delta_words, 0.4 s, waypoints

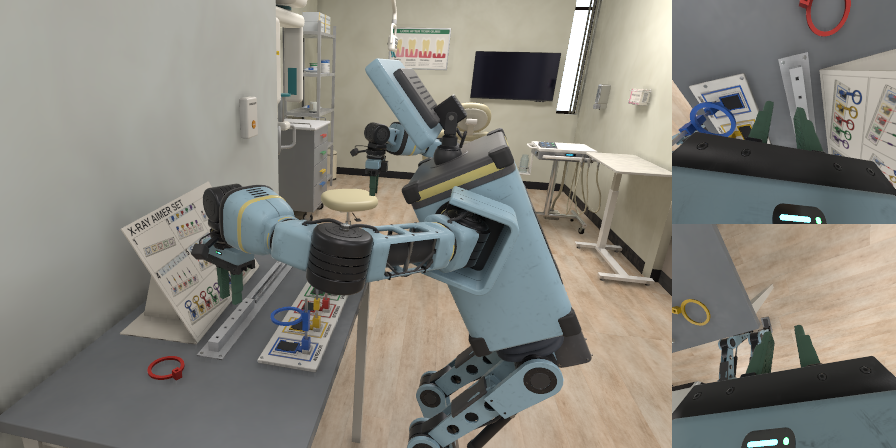R 147 432 1585, 0 100 0, 29 0 96, 30. L -214 477 869, 0 100 0, -78 0 62, 30. Base. Camera 605, 1 33 94, 100 -3 0

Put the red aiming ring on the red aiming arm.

R right 0 L left 87 down 73 near 112 cw 1 B500500500
